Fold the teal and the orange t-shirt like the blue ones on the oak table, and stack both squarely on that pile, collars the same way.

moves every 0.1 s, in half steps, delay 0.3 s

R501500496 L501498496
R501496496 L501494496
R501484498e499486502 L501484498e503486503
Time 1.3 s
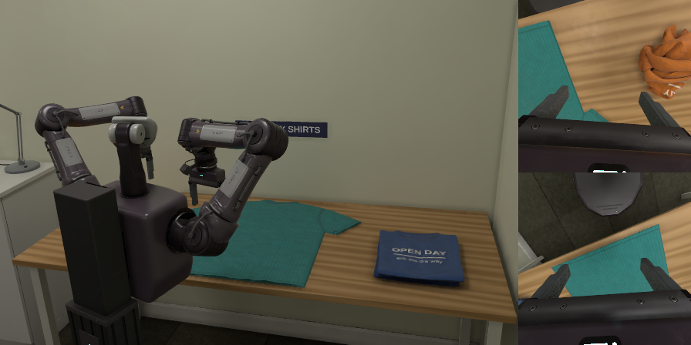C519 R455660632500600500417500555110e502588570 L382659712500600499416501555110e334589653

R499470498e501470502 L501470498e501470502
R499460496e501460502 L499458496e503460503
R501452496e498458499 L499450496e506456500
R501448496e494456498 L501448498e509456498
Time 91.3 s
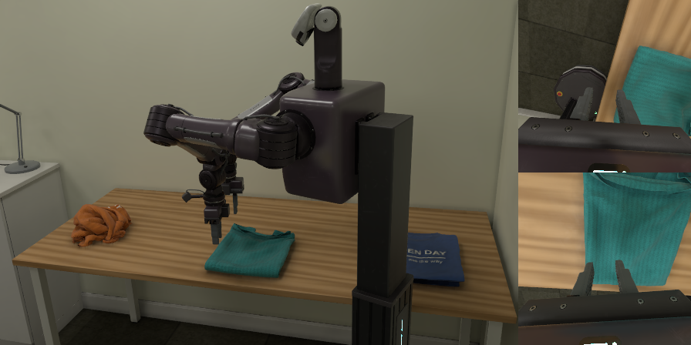C519 R466688685500600500599500489033e529580695 L460688631500600500514500599036e440577573

R499502496502486501500 L527502501500534500500e513490522
R499502496500486500500 L525502498500536500500
R499500496500486500500e488498491 L527500501500536500500
R499500496500486500500 L525500498500536500500
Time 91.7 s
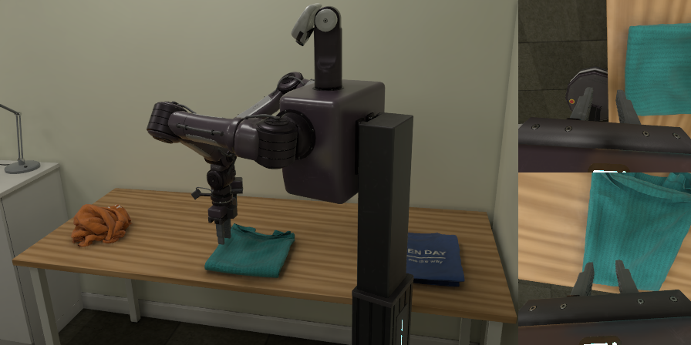C519 R465689684500600500600500501033e528580695 L466689631500600500541500591036e442575576

R499500496500486500500 L527502499500536500500
R499502496500486500500 L527502499500536500500
R499502496500484500500 L527502501500536500500
R499502496500484500500e494510498 L525502500500536500500
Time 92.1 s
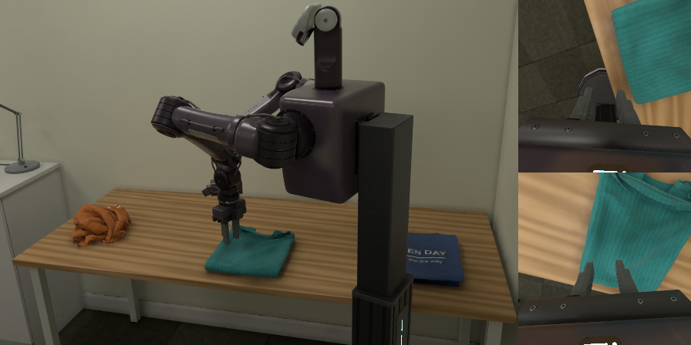C519 R465690684500600500599500512033e527579694 L471690631500600500565500576036e444573580

R499500496500486500500 L525500498500536500500
R501500496500486500500 L525500498500536500500
R498502493500484500500 L527502499500532500500
R493506488500480500500 L531506502
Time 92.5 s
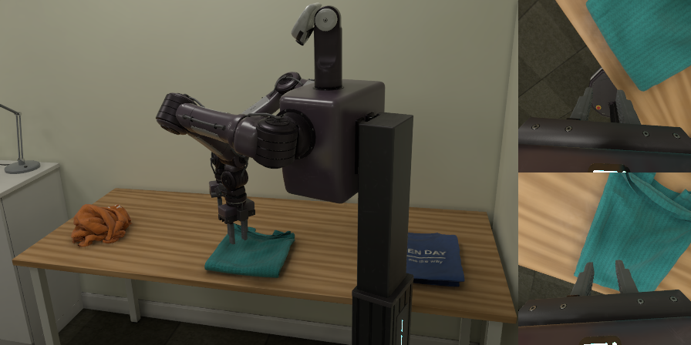C519 R464690683500600500597500524033e526579693 L477690632500600500583500555036e447572584

R489510480502474501500 L532512504500496500500
R486514475502468501500e478518482 L534516505500478500500
R483518473500464500500e478530482 L536518505502468501500
R481518470500464500500 L537518508502464501500
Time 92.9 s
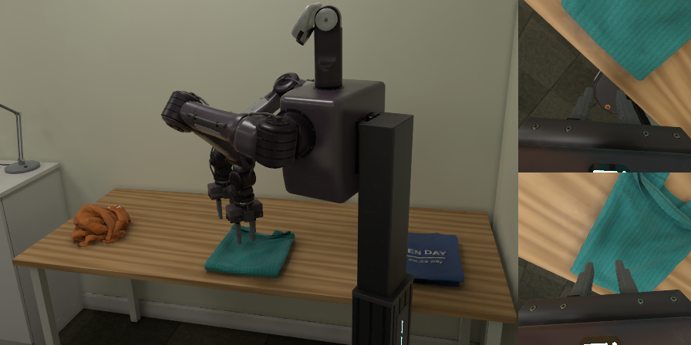C519 R463692682500600500593500537033e525580692 L483692632500600500592500540036e450572588

R481516470500464500500 L537518508500464500500
R482518468500464500500 L535520507500464500500
R483520464499464502500e476522473 L533520507500464500500e512530516
R484522458499464502500e478530473 L527522507500464500500e513530514
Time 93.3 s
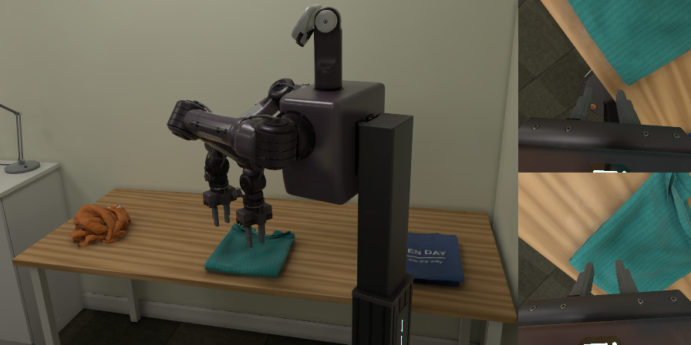C519 R459696676500600500579500561033e521584688 L491696635500600500579500561036e452578591

R488524453500466500500 L522524510502464501500e512534509
R488524451500464500500 L520526510502464501500e511534507
R486524451502464501500e476526465 L518524509500464500500e513534506
R486524451502464501500e480532466 L518524509500464500500e511548499
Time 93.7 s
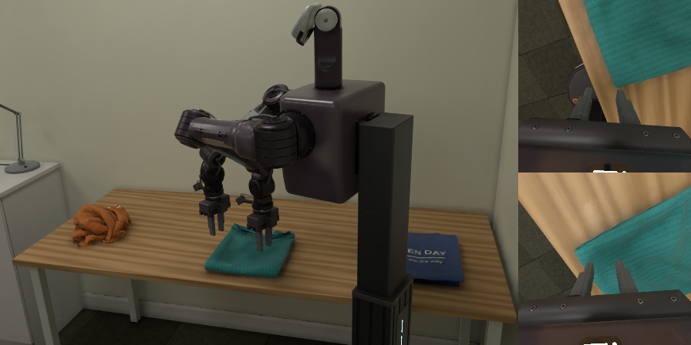C519 R455701668500600500559500581033e516587682 L497701637500600500559501581036e455586595

R490526454500466500500 L520526510500466500500e506552493
R494534469500478500500 L513536506500476500500e511546497
R496542484499490502500e493542471 L508544502502488501500e510538501
R500540494499496502500e499546479 L504542501e507538496
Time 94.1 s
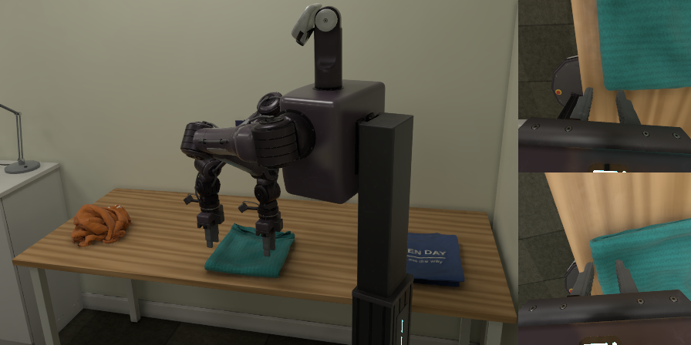C519 R451707657500600500534500594033e511592675 L501707639500600500535500594036e458595596

R502532499e500536484 L502532501e505538489
R502516499500500500500 L501516498e502524492
hold
L501498498
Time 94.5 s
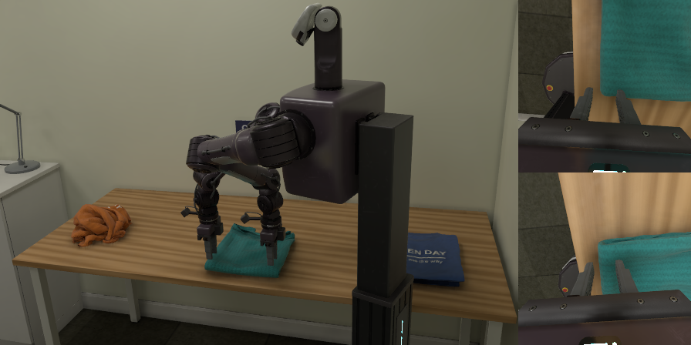C519 R451715654500600500527500596033e509600669 L503716640500600500526500596036e461604596

hold
hold
hold
R500498500 L498498499
L498500499
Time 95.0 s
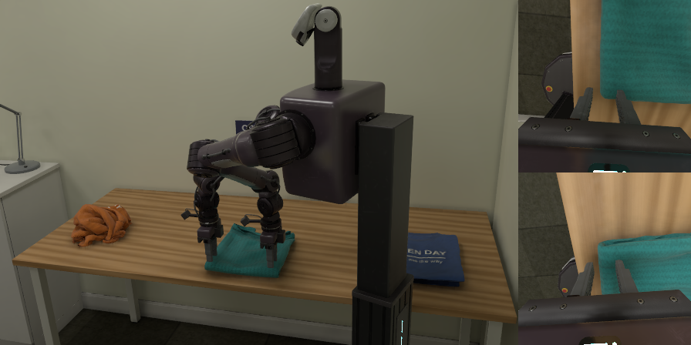C519 R451717654500600500527500596033e509602668 L503717640500600500527500596036e461607595

hold
R502500499
hold
hold
R502502499502500499500 L500502500502500499500
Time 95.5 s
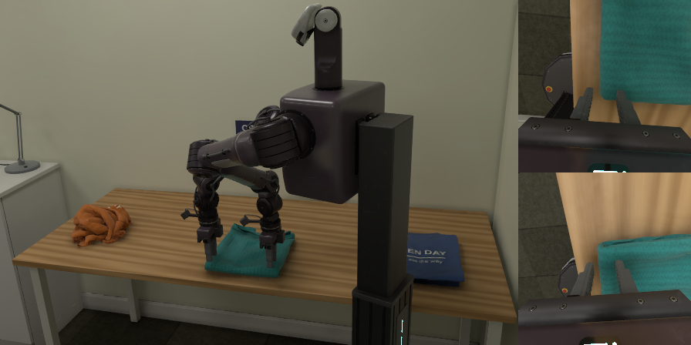C519 R450717655500600500527500596033e509602668 L502717640500600500527500596036e461607595

R502506499506500500503 L500508500505500497500
R503512497511500499500 L498514499509500498500
R505518495513500497504 L498518501513500497500
R506522493514500495500e492534452 L499522504516500496500
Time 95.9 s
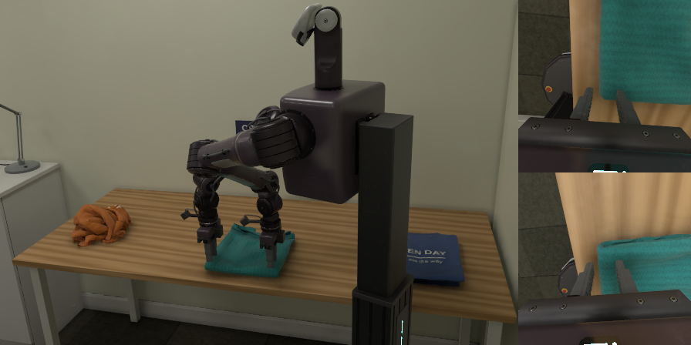C519 R450717655501600501527499596033e509602667 L502718640500600501527499596036e460607594

R505522495514500495500e495538449 L499524502514500495500
R505524495509500498500e499534458 L500524500509500498500
R504524499e502532469 L500524500
R504522501e503530472 L502522501
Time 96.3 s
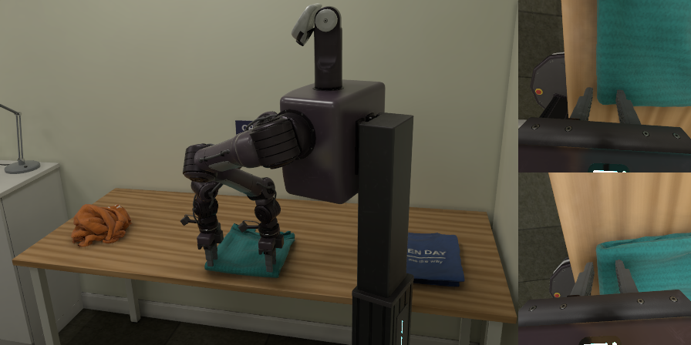C519 R451722654503600509527490596033e507607661 L502722641503599510526490596036e458609591

R504518501e503526472 L502520501
R504514499e502522476 L501516498
R503510497e504518478 L501512498
hold
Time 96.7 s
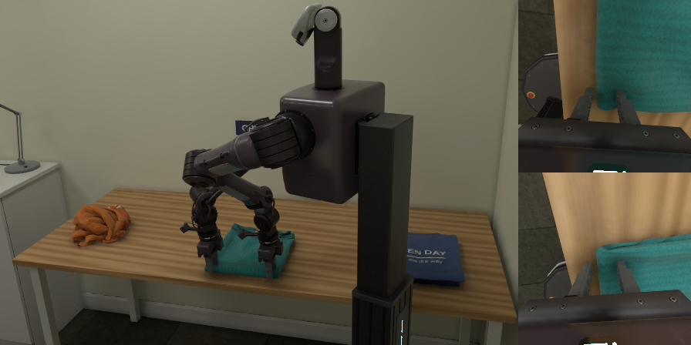C519 R451727654504599513526486595037e507613654 L502727641503599514526486595036e458612589

R504502499
hold
hold
R504502501500500500494 L502502499498500499496
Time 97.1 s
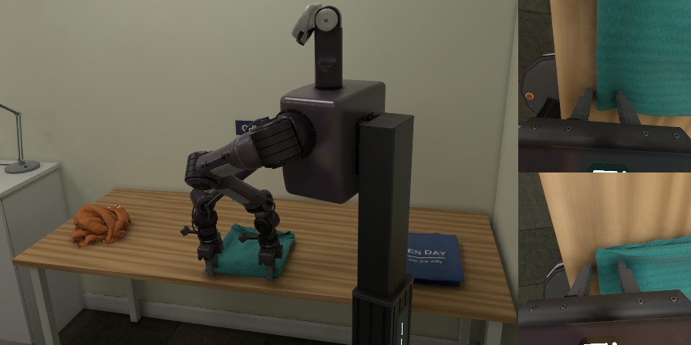C519 R451729654504599514527486595038e508616651 L502730641503599514526486595036e459614589

R506500502500500500489 L502502501498500499490
R506500502 L501502502
R505502503498500499489 L503502503500500500485
R506502502 L503502503
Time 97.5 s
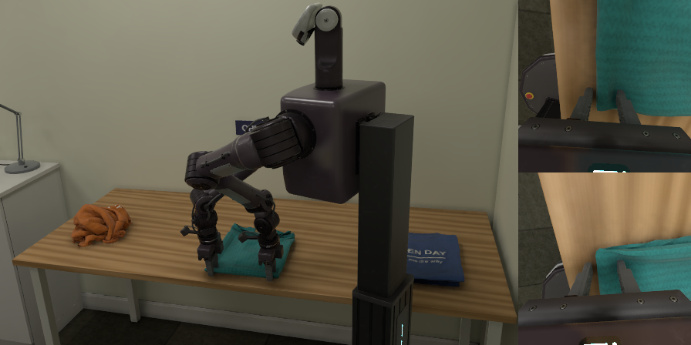C519 R451729654504599514527485595038e508616650 L502730642504599514526486595036e459614589

R506502500498500501491 L502502499498500501490
R506502502 L502502499498500501490
R505504503500500500495 L501504502498500499493
R505504503
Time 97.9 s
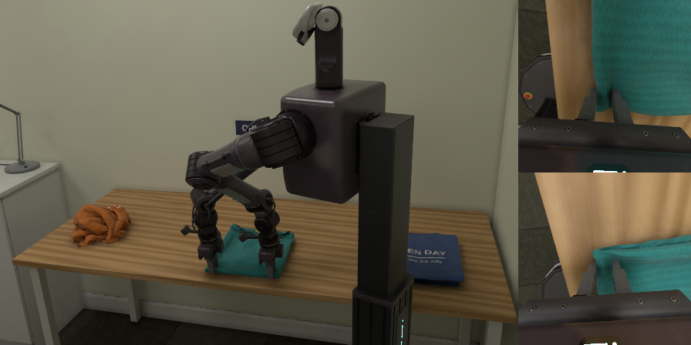C519 R451729655504599514527485595016e508616651 L502729643504599514526485595017e459614590

R507504504498500499494 L501506502500500500494
R507504506 L501506502
R507504506500500500495 L499506502498500501495
R507504506 L501506502498500501495
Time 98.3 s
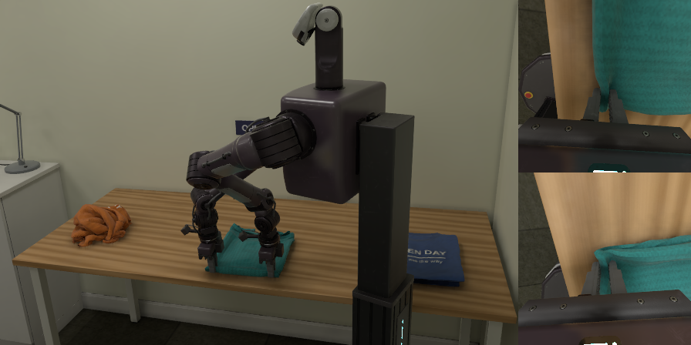C519 R451729655504599514527486595010e508616652 L502729643504599514526486595010e460614590

R506506508 L501506502499500502495
hold
hold
hold
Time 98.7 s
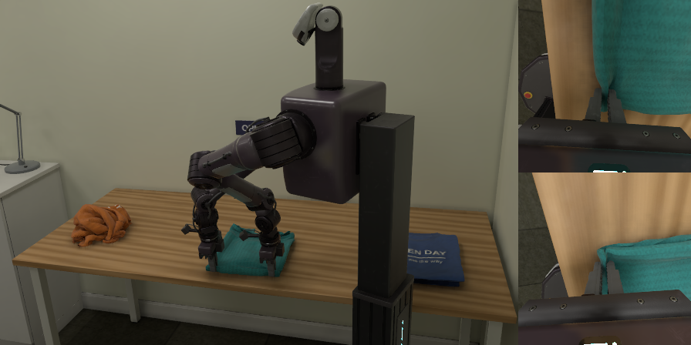C519 R452729656504599513526486595007e508615653 L502729644503599514526486595009e461614591

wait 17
R507496506 L500498500498500499500
R506486508498498501500 L501488502
R506476510 L503478503496498501500
R506464508496498501500 L505466505496496501500
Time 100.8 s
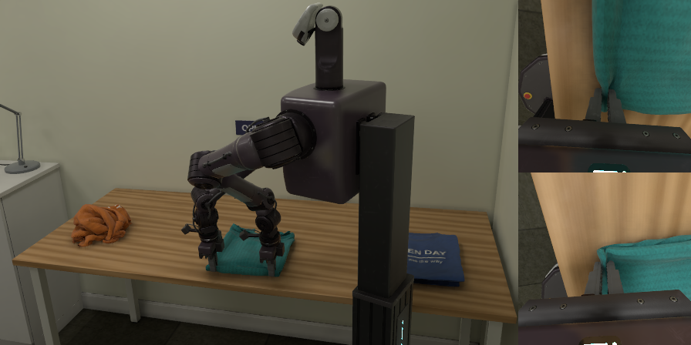C519 R452729656504599513526486595007e508615653 L502729644503599514526486595009e461614591

R507454506495498503500 L505456505496498501500
R506450508495498503500 L507452506493498502500
R506448510494498500500 L506450508493500502500
R506450510494500500500 L506452510493500502500
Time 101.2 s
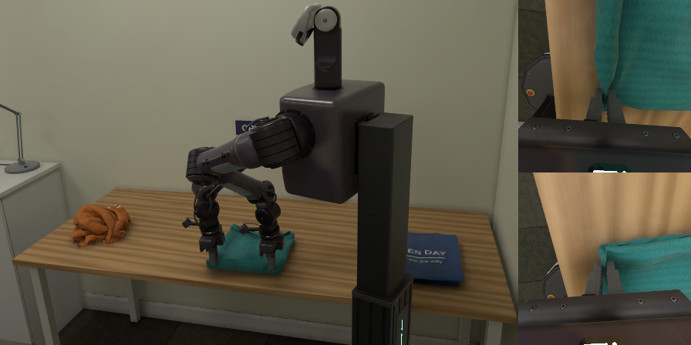C519 R452723658503599511525489596006e509611661 L502723645503599511524488596007e460612592

R504452509493500502500 L504452509493500502500
R506452510493500502500 L504452507493500502500
R505450512494500500500 L504450507494500500500
R506452510494500500500 L504452509494502500500
